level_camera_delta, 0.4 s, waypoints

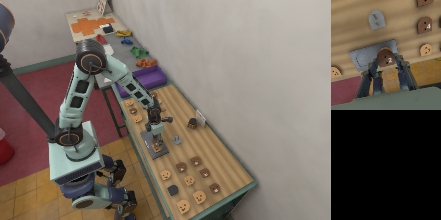R -78 886 587, 0 100 0, 44 0 -90, 56. Base. Camera 995, -2 73 68, 100 3 0

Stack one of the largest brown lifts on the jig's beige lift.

R495513498500500500491
